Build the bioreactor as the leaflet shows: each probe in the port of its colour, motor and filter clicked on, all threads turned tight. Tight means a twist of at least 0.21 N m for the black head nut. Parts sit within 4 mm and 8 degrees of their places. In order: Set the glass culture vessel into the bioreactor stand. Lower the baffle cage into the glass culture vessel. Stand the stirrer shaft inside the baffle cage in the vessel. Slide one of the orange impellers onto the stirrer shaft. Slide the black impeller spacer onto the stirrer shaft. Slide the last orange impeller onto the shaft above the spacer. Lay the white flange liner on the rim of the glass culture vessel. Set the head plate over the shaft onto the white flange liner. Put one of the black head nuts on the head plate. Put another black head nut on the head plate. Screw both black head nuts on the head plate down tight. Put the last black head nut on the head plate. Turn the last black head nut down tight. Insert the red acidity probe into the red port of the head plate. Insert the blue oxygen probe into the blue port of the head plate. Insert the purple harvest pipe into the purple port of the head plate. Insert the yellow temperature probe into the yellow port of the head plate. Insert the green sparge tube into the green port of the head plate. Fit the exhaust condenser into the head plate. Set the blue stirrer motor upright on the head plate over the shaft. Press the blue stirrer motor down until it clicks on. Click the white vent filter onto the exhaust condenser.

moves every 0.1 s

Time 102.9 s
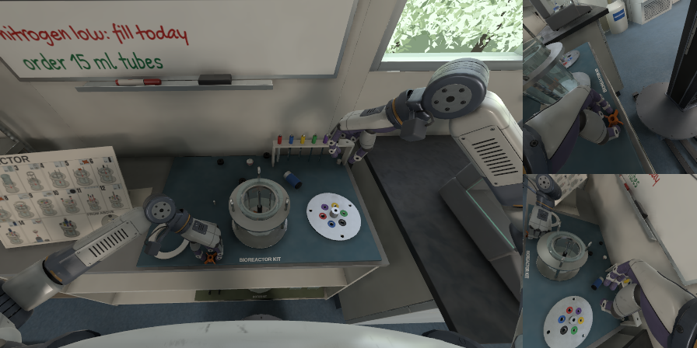C551 R551586338500600501423500563025t515527624i524567625m506567625r490540566l478539560e623582279 L461658299500597474400500500014t515474624i515433626m507456574r490460566l478461559e380605257 E500550

Lt500496500i500506500
Lt500496500i500506500
Lt500496500i501507500
Lt500496500i501507500
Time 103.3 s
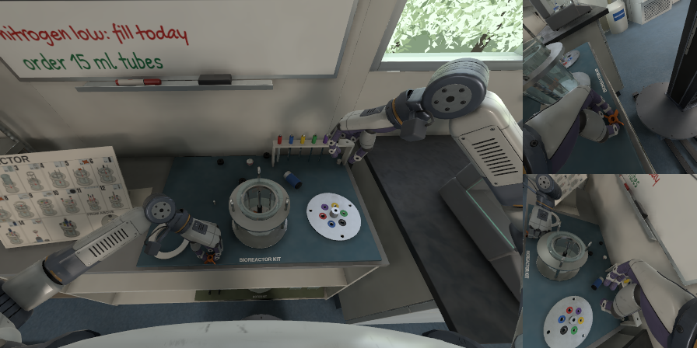C551 R551586338500600501423500563025t515527624i524567625m506567625r490540566l478539560e623582279 L461658299500597474400500500007t515470624i516439626m507456574r490460566l478461559e380605257 E500550

Lt500498500
Lt501495499i501506498
Lt501489497i502511496m500500497r500500497l501499498
Lt501485495i502514494
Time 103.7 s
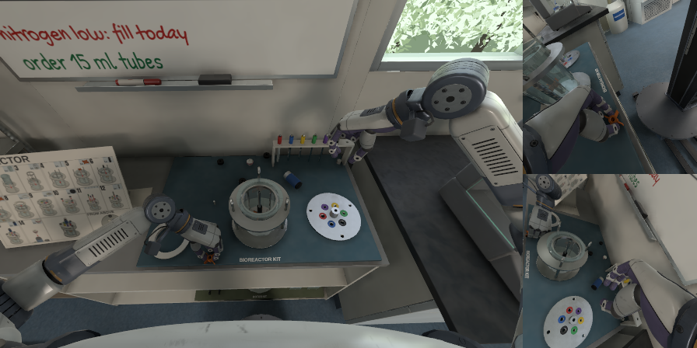C551 R551586338500600501423500563025t515527624i524567625m506567625r490540566l478539560e623582279 L461658299500597474400500500006t515469625i516441626m507456573r490459564l479461558e380605257 E500550

Lm500500497r500500497l501499497
Lt501484495i502515494m500500497r500500497
Li503515495m500500497l500500498
Lt502489497i502511497m500500497r500500497l500500498
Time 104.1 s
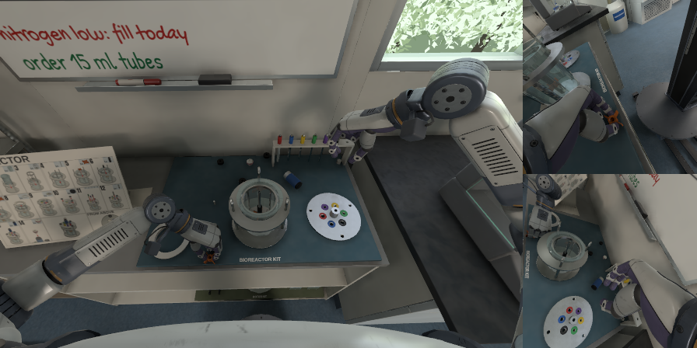C551 R551586338500600501423500563025t515527624i524567625m506567625r490540566l478539560e623582279 L461658299500597474400500500005t515469624i516441626m507456569r490460561l479460556e380605257 E500550

Lt501493498i501507498m500500497r500500497l500500498
Lm500500497l500499498
Lm500500497r500499498l500499498
L500501500
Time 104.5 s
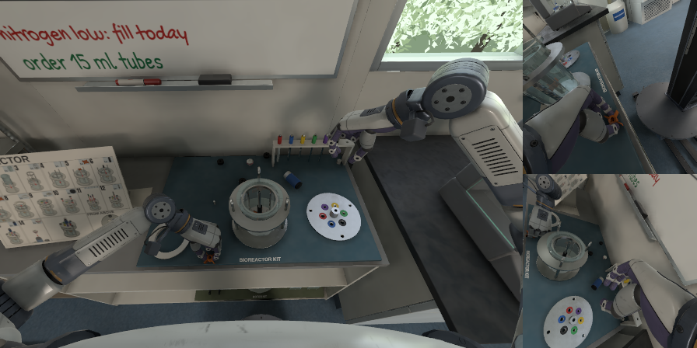C551 R551586338500600501423500563025t515527624i524567625m506567625r490540566l478539560e623582279 L461658299500597474400500500006t515469624i516441626m507456566r490459559l479459553e380605257 E500550

hold
hold
hold
L500496500
L500489500
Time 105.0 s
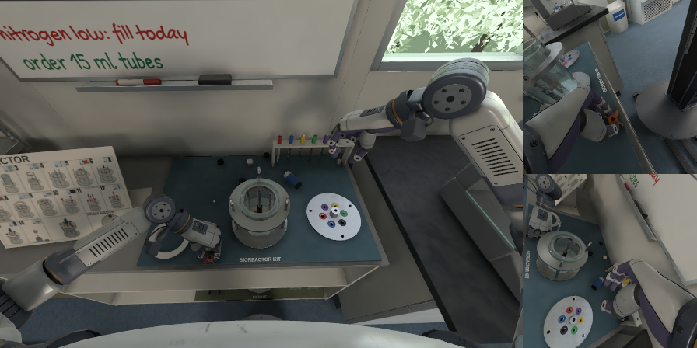C551 R551586338500600501423500563025t515527624i524567625m506567625r490540566l478539560e623582279 L461658299500597474400500500006t515470624i516441626m507456565r490459558l478459553e380605257 E500550

L500477500
L500468500
L500461500
L500458500
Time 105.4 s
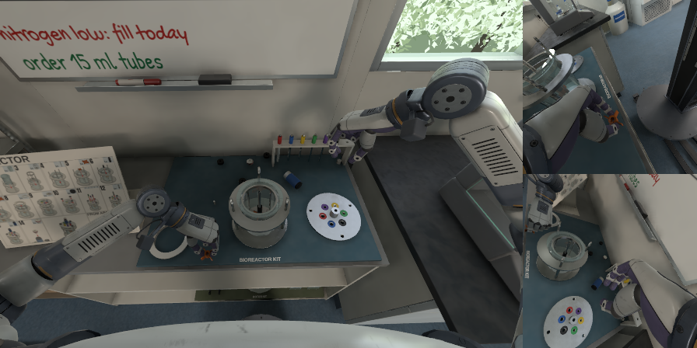C551 R551586338500600501423500563025t515527624i524567625m506567625r490540566l478539560e623582279 L461647299500597475400500499006t515470624i516441626m507456565r490459558l478459553e378602259 E500550

L502456500
L506457501499499500500
L518458502499496500500
L530459504500493499500
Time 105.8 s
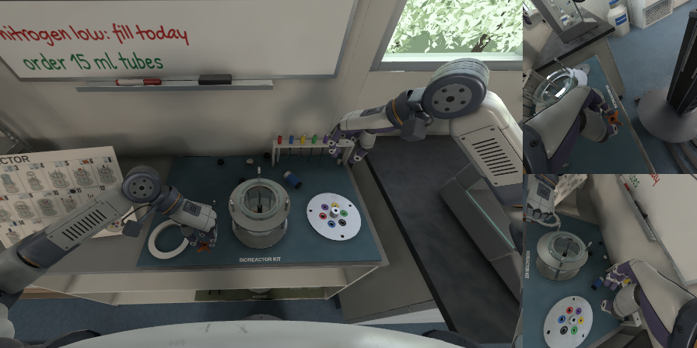C550 R551586338500600501423500563025t515527624i524567625m506567625r490540566l478539560e623582279 L464630300500597474400500498006t515470624i516441626m507456565r490459558l478459553e378598263 E500550

L539461509500490499500t502492498r499499500
L542463514500489500500
L542465521499489500500
L539466527500490500500
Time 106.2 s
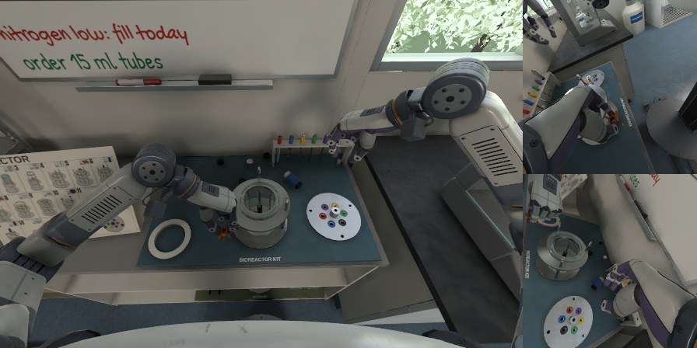C551 R551586338500600501423500563025t515527624i524567625m506567625r490540566l478539560e623582279 L479616304504597475401500484006t516470624i516441626m507456565r490458558l478459553e388601278 E500550

L536468534500490500500
L532470538500490500500
L529472542500491499500
L526476544500492499500
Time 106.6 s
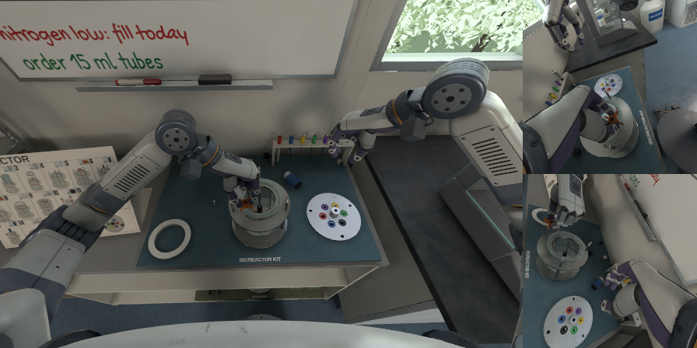C551 R551586338500600501423500563025t515527624i524567625m506567625r490540566l478539560e623582279 L492604318507596475404500472006t516470624i516441626m507456565r490458558l478459553e401598294 E500550

L522490539500493500500
L516507530500495500500t500490498i501509498
L509521516501497500500t501489497i502510497m500499499r500499499l500499499
L503525507t501488497i502511496
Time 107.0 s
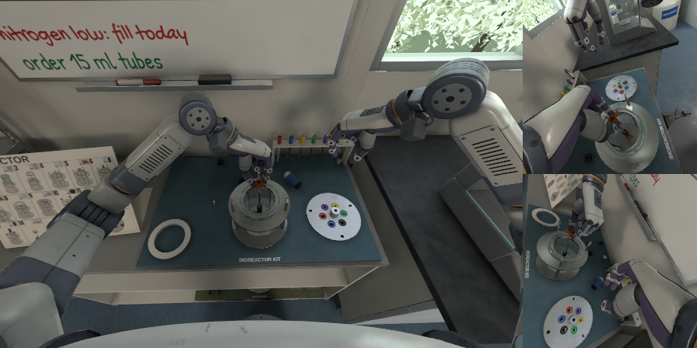C551 R551586338500600501423500563025t515527624i524567625m506567625r490540566l478539560e623582279 L499604330509596475406500465006t516469624i516441626m507456565r490458558l478459552e409597300 E500550

L500518501i502512496m500499499r500499498
L499509500m500500499l500500499
Lt501490498i501510497
Lt501493498i501508498
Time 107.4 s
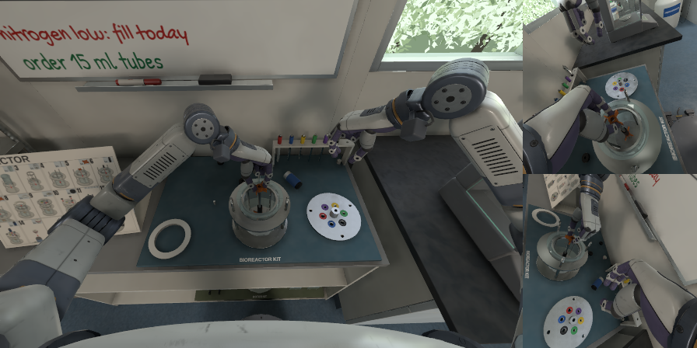C551 R551586338500600501423500563025t515527624i524567625m506567625r490540566l478539560e623582279 L499609331509597476406500465006t516469624i516441626m507455563r490457556l478458551e409599298 E500550

Lm500500501r500500501l501500501
L500501499500500499500r500501501
L500503498501500498500t500492498l501501501
L499506498501500498500
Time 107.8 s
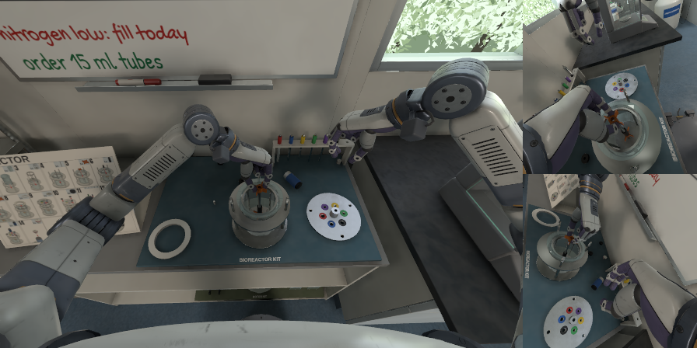C551 R551586338500600501423500563025t515527624i524567625m506567625r490540566l478539560e623582279 L499609331510597476406501465006t516469624i516441626m507455564r490458557l478458552e408600297 E500550

L499507499
L500509500500500499500
L500512500
L500515500
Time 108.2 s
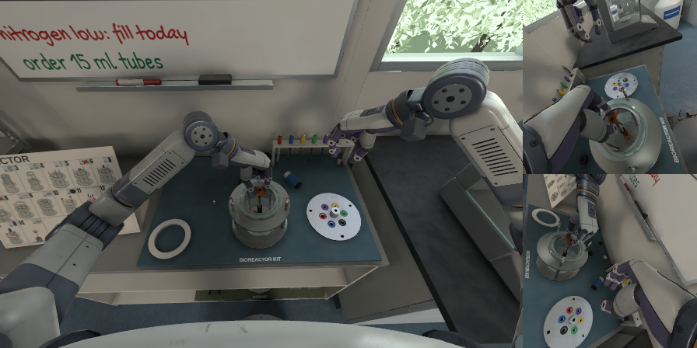C551 R551586338500600501423500563025t515527624i524567625m506567625r490540566l478539560e623582279 L499613330512597477406503465006t516469624i516441626m507455564r490458557l479459552e407601295 E500550

L500517500
L500514500
L500508500
hold
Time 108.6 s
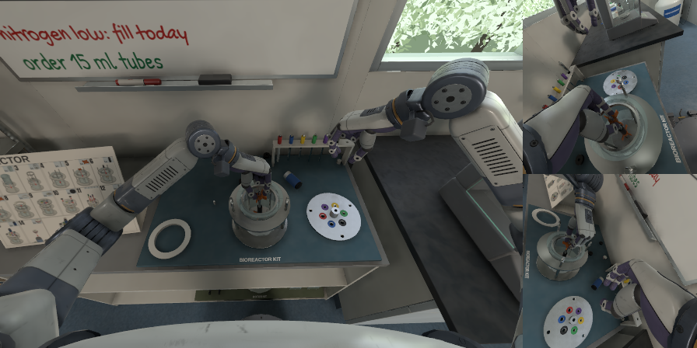C551 R551586338500600501423500563025t515527624i524567625m506567625r490540566l478539560e623582279 L499618330512596477406503465006t516469624i516441626m507455564r490458557l479459552e407603293 E500550

hold
hold
Lt500496499i500504499
Lt499500500i500501500
Lt500502500i500498500
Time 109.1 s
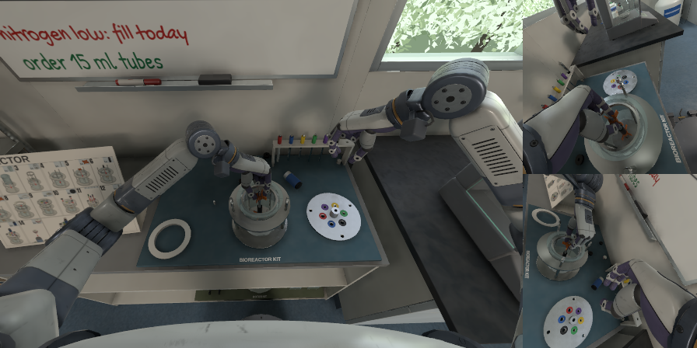C551 R551586338500600501423500563025t515527624i524567625m506567625r490540566l478539560e623582279 L499618330512597477406503465008t515470624i515440627m507455564r490458557l479459552e407604293 E500550

Lt500504500i500496500
Lt500509500i499488499m500500502r500500502l500500502
Lt500507500i499490499m500501505
Lt500502500i500494499m499500504r500502506l500501505
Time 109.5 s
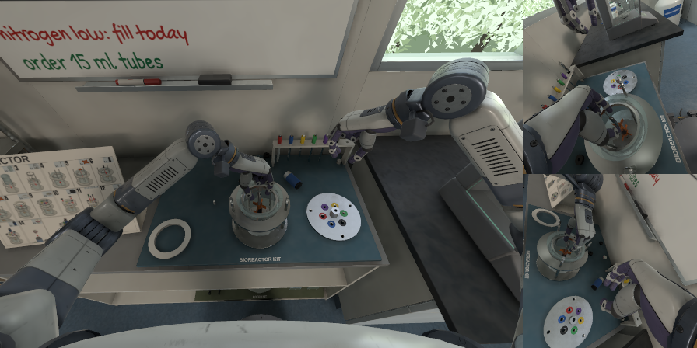C551 R551586338500600501423500563025t515527624i524567625m506567625r490540566l478539560e623582279 L499618330512597477406503465020t515478624i515430626m507456568r490458559l478459554e407604293 E500550

Li500500499m499501506r500501505l500501503
Li500501500m500500502r500500504l500500503
Lm500500502r500500502l500500502
Lm500500502r500500502
Li500501500m500500502
Lm500500502l501500501
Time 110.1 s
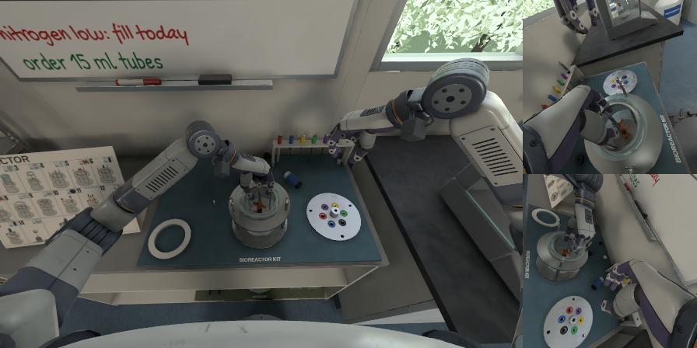C551 R551586338500600501423500563025t515527624i524567625m506567625r490540566l478539560e623582279 L499618330512597477406503465018t515476624i515430625m506456572r490459565l478460558e407603293 E500550

L500499500m500500502r500501501
L500490500
L500480500l500501501
L500474500
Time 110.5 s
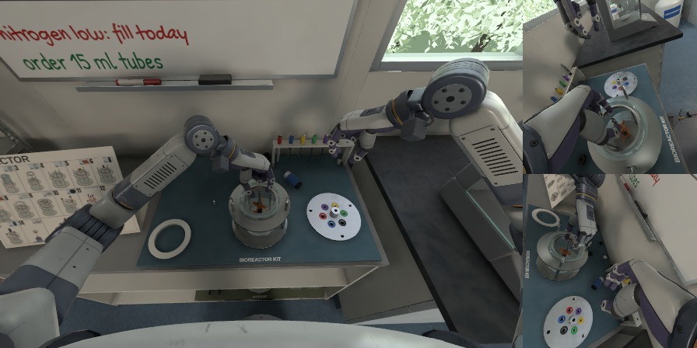C551 R551586338500600501423500563025t515527624i524567625m506567625r490540566l478539560e623582279 L499613330512597477406503465018t515476624i515430625m506456574r490460566l479461559e407602294 E500550

L500476500
L500485500
L500493500
hold
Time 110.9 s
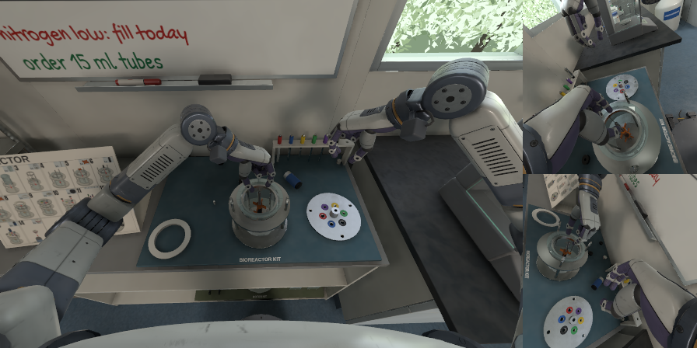C551 R551586338500600501423500563025t515527624i524567625m506567625r490540566l478539560e623582279 L499608330512597477406503465018t515476624i515430625m506456574r490460566l478461560e408599297 E500550

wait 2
Lt500504501i500495501
Lt499515502i499483502
Lt500527501i500473500
Lt500530498i500471497
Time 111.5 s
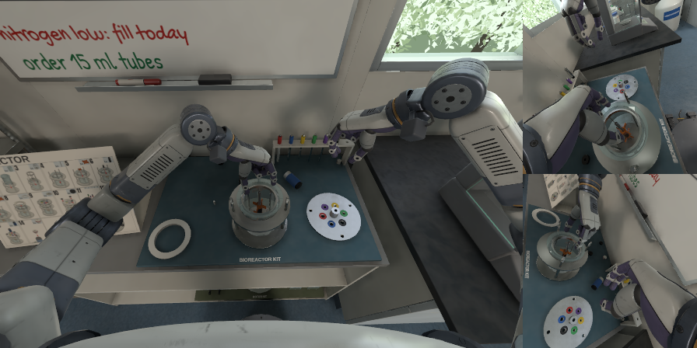C551 R551586338500600501423500563025t515527624i524567625m506567625r490540566l478539560e623582279 L499608330512597477406503465040t515490627i514414627m506456574r490460566l478461560e408599297 E500550

Lt501522496
hold
hold
hold
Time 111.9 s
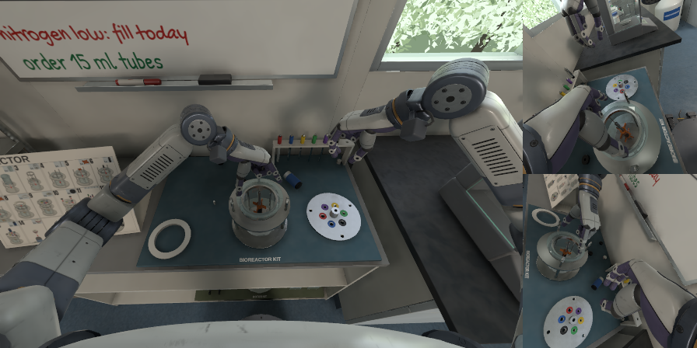C551 R551586338500600501423500563025t515527624i524567625m506567625r490540566l478539560e623582279 L499608330512597477406503465071t516511623i515395624m506456574r490460566l478461560e408600297 E500550

hold
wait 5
L500485500t499485501i500510501
L496473500t499482498i500511501
L481474502502500501500t500484495i500513499
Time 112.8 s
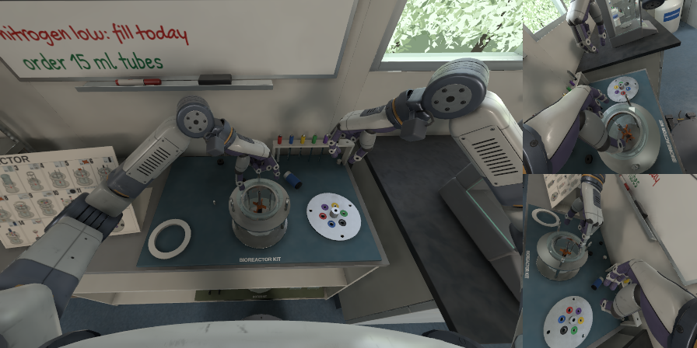C551 R551586338500600501423500563025t515527624i524567625m506567625r490540566l478539560e623582279 L498602330512597477406503465051t515497623i515405625m506456574r490460566l478461560e408597299 E500550

L464490502502501502500t500487488i500513490
L451507503503501502500t501489486i501515483
L447520502503501501500t501488488i501511485
L446528501504501501500t501494494i502509492
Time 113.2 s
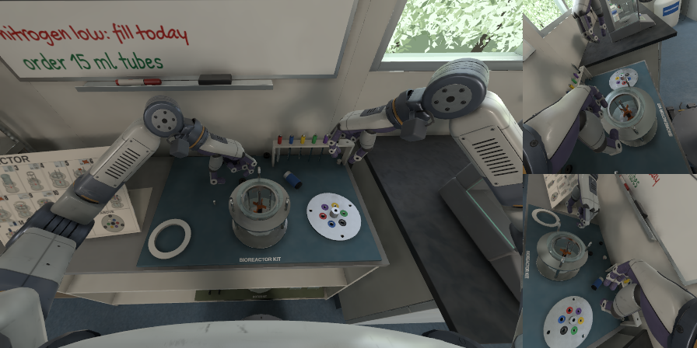C551 R551586338500600501423500563025t515527624i524567625m506567625r490540566l478539560e623582279 L480605331510598481406503466028t516482608i516423609m506456574r490460566l478461560e397596292 E500550

L447530499504501502500t501494498i501503498
L447530497504501502500i500505499
L448530496504501502500t500498499i500502499l501500499
L447531494504501502500t500499500i500502500l501500500
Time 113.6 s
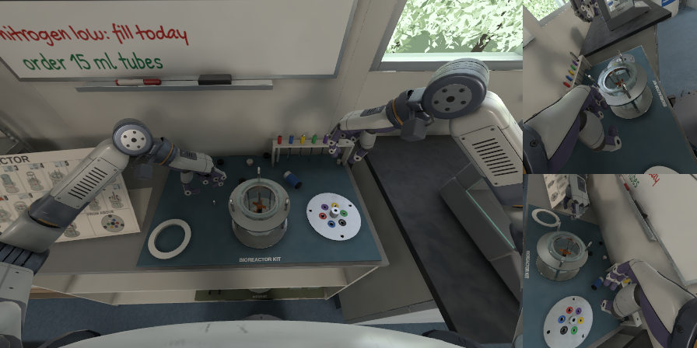C551 R551586338500600501423500563025t515527624i524567625m506567625r490540566l478539560e623582279 L460616331507599486406503467021t517478606i517428607m506456574r490460566l479461559e383596276 E500550

L449531491503501503500t499500500i500502500
L450531488503501503500t500499500i500501500
L451531485504502502500t500499499i500503499l500500499
L451531482504502502500t501500500i500499500l500499500
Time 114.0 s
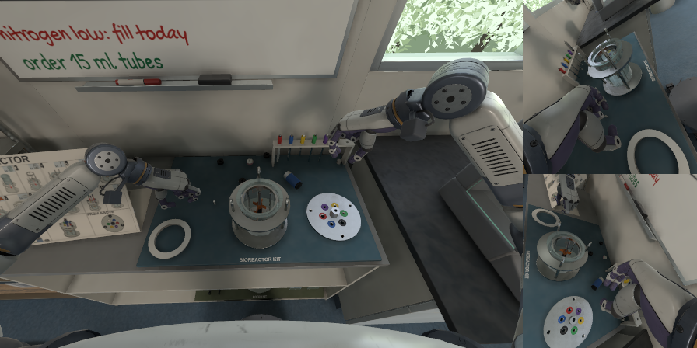C551 R551586338500600501423500563025t515527624i524567625m506567625r490540566l478539560e623582279 L440628326504600491405501469019t517477606i517430607m506456574r490460566l479461559e372591260 E500550

L451532480504501502500l500499500
L453531479504501502500l500500501
L453532477504501502500
L455531475504501502500
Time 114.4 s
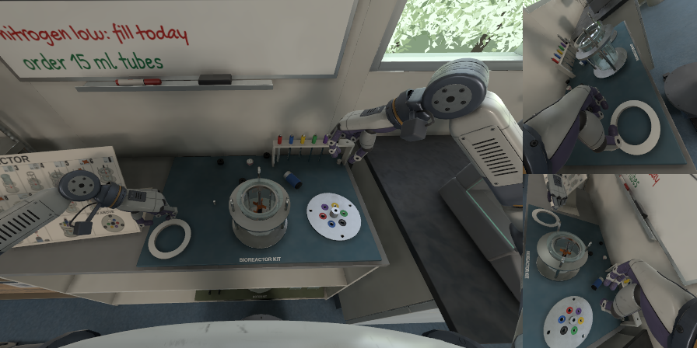C551 R551586338500600501423500563025t515527624i524567625m506567625r490540566l478539560e623582279 L424639319502600496404501470020t517478606i517428607m506456574r490460566l479461560e364580245 E500550

L458531475504501502500
L469529481
L482527489502501501500
L492519496
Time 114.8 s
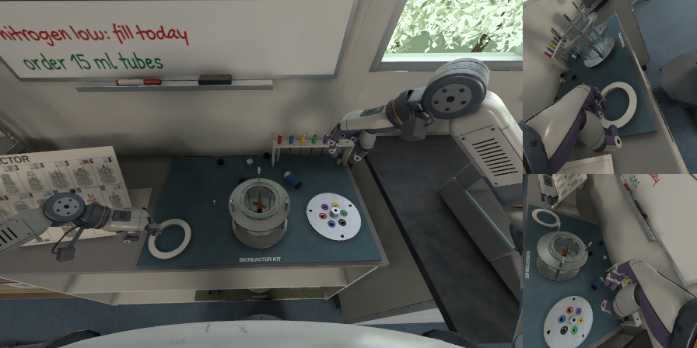C550 R551586338500600501423500563025t515527624i524567625m506567625r490540566l478539560e623582279 L411650312501600500404500471021t517478606i517428607m506456574r490460566l479461560e361571238 E500550

hold
hold
hold
L501510499
L502521499
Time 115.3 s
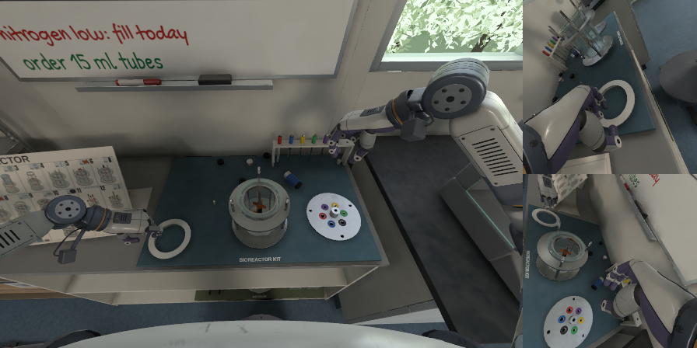C550 R551586338500600501423500563025t515527624i524567625m506567625r490540566l478539560e623582279 L411653311500600500404500472021t517478606i517428607m506456574r490460566l479461560e361573238 E500550

L502529499
L501527500
L500518499
L500508500
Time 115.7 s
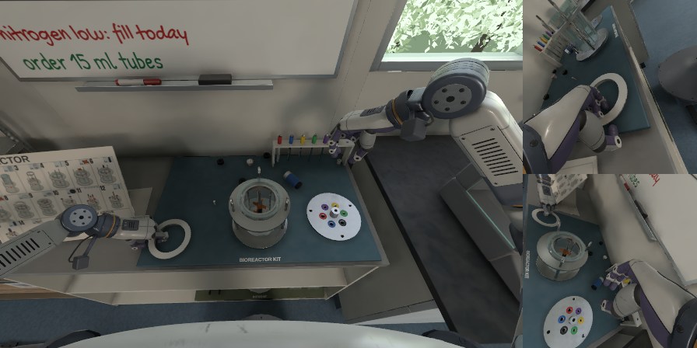C551 R551586338500600501423500563025t515527624i524567625m506567625r490540566l478539560e623582279 L411663311500600500404500472021t517478606i517428607m506456574r490460566l479461560e364581237 E500550

hold
Lt500495500i500504501
hold
Li500505501
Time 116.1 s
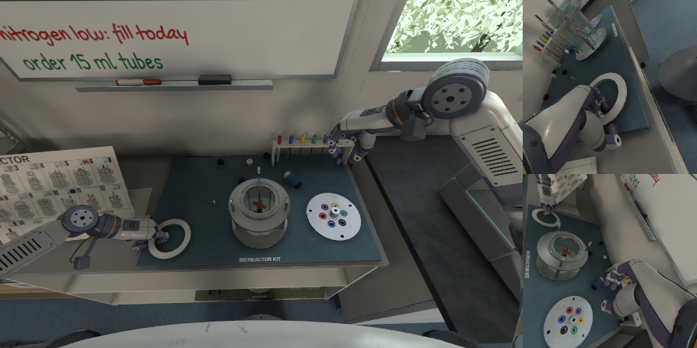C551 R551586338500600501423500563025t515527624i524567625m506567625r490540566l478539560e623582279 L411663311500600500404500472016t517475607i517430608m506456574r490460566l479461560e364582238 E500550

Lt500498500i501505500
Lt500499500i501505500
Lt500499500i501505500
Lt500498500i500505500
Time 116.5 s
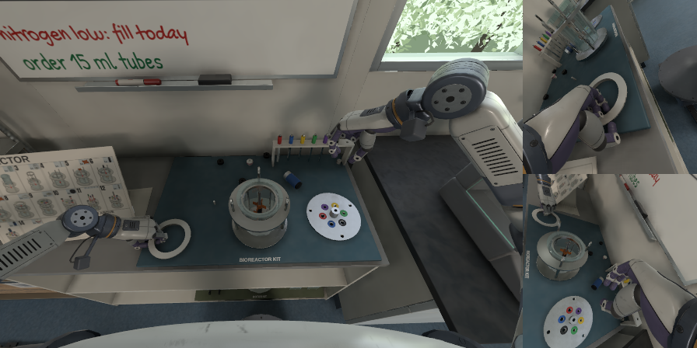C551 R551586338500600501423500563025t515527624i524567625m506567625r490540566l478539560e623582279 L411663311500600500404500472011t517472606i518435608m506456574r490460566l479461560e364582237 E500550

Lt500497500i500505500
Lt500497500i500505500
Lt500496500i500505500
Lt500502500i500502500
Lt501497498i501503498m500500499r500499499l500500499
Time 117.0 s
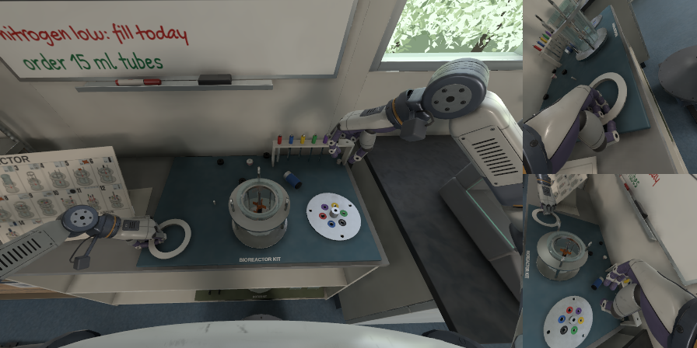C550 R551586338500600501423500563025t515527624i524567625m506567625r490540566l478539560e623582279 L411663311500600500404500472007t517470607i518440608m506456574r490460566l479461560e364581238 E500550

Lt501493496i501507496m500500497r500500497l500500497
Lt501488494i502510494l501500497
Lt501490495i502510495m500500497r500500497
Lt501489496i502512495m500500497r500500497l501499497
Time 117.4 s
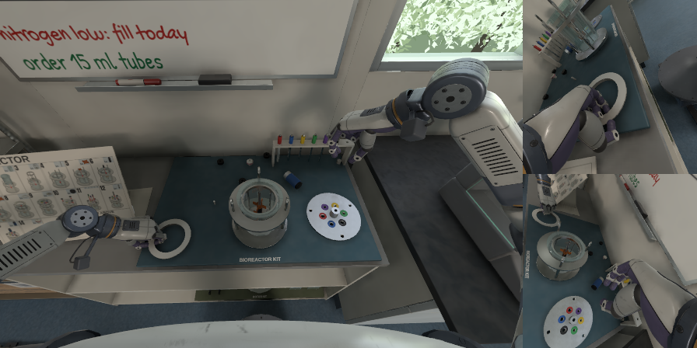C550 R551586338500600501423500563025t515527624i524567625m506567625r490540566l478539560e623582279 L411663311500600500404500472005t518468606i518440607m506456571r490460563l479461557e364582238 E500550

Lm500500497
Lm500500497r500500497l500500498
Lt501489494m500500497r500500497l500500498
hold
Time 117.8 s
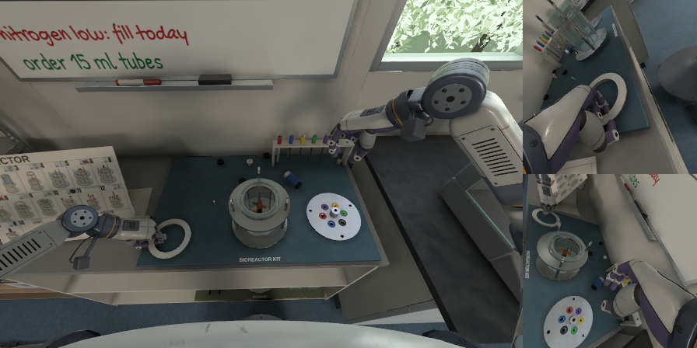C550 R551586338500600501423500563025t515527624i524567625m506567625r490540566l478539560e623582279 L411663311500600500404501472005t518468607i518440608m506456568r490460560l479460555e364581238 E500550

L499498500m500500497r500499498l500499498
L500493500
L501481501
L504466502t501490495i503512493m500499498r500499499l500499498
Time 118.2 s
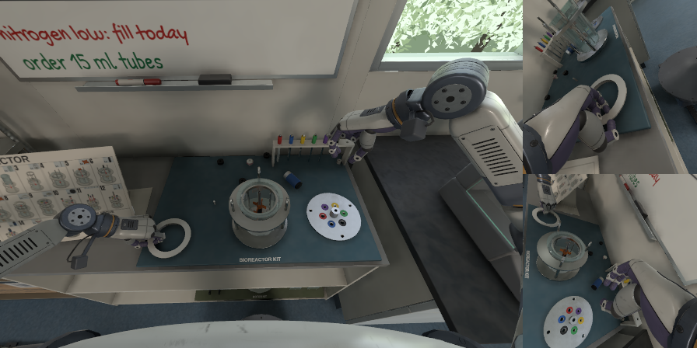C551 R551586338500600501423500563025t515527624i524567625m506567625r490540566l478539560e623582279 L411660311500600500404500472004t518467606i518440608m506456564r490459558l479459552e363579237 E500550

L505452502
L507443502
L507442502t501493498i500507498r499499499
L507448502
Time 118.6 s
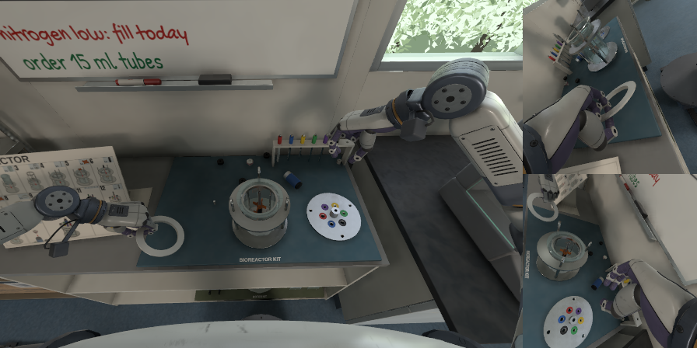C551 R551586338500600501423500563025t515527624i524567625m506567625r490540566l478539560e623582279 L413640312500600500404500472000t518462603i521447605m506455563r490458557l478459551e359562239 E500550

L505463501i500508497r499499499
L503481500t501492497i501510495r500499499
L501495500t501491496i502510494
Li501510494
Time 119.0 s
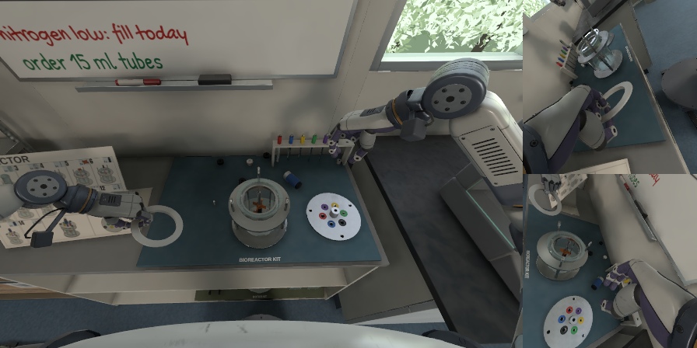C551 R551586338500600501423500563025t515527624i524567625m506567625r490540566l478539560e623582279 L415631312500600500404500472000t517461604i519447607m506455563r490457556l478458551e359550241 E500550

hold
hold
hold
L500486500
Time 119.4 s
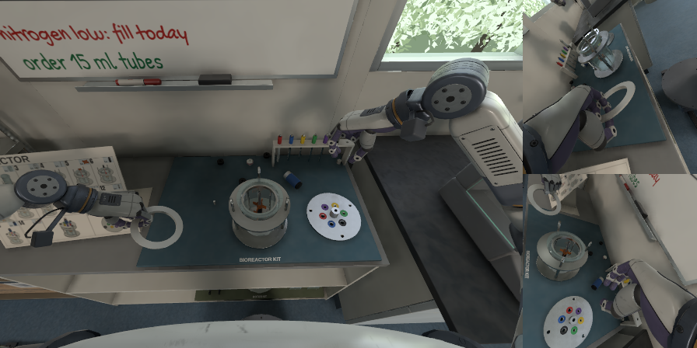C551 R551586338500600501423500563025t515527624i524567625m506567625r490540566l478539560e623582279 L415631312500600500404500472000t517461604i520448607m506455563r490457556l478458551e359551241 E500550

L500471500
L500458500i501511493
L501455499
L504455500
